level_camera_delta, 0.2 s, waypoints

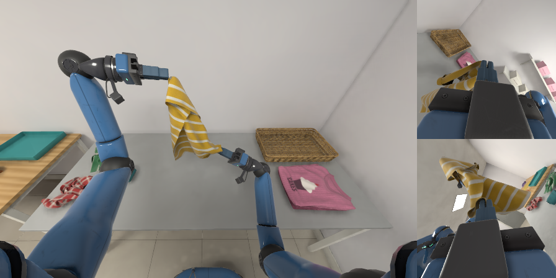R 44 448 426, -89 -39 21, -23 81 55, 2. L -140 143 467, 95 17 25, 30 -63 -72, 2. Base. Head 0 42. Camera 1650, 0 67 74, 100 0 0

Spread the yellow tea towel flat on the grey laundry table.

R515475505470483490498 L490525510479494495498 B500499500 E500501
